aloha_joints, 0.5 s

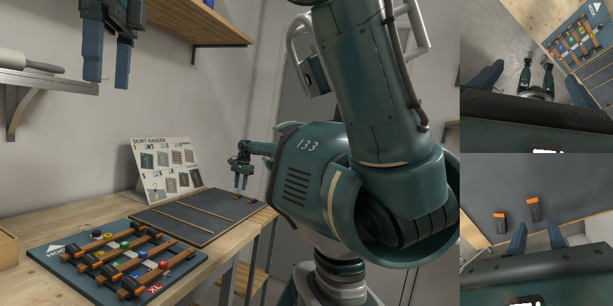R joints 102 119 -104 70 -94 85 -96, 105 -745 68, 0 0 -100, 75 -67 0, 35. L joints 147 12 -129 62 -32 101 -144, 468 112 454, 0 0 -100, 0 -100 0, 110. Torso joints 461. Base. Camera 317 542 425, -11 -98 -15, -99 9 13
[2.572, 0.201, -2.258, 1.090, -0.562, 1.765, -2.509, 1.00, 1.775, 2.076, -1.812, 1.219, -1.642, 1.482, -1.684, 0.32, 0.461, 0.000, 0.000, 0.000]

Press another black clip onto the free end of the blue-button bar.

[2.573, 0.195, -2.257, 1.072, -0.561, 1.778, -2.514, 1.00, 1.808, 2.061, -1.950, 1.200, -1.622, 1.376, -1.685, 0.32, 0.457, 0.000, 0.000, 0.000]
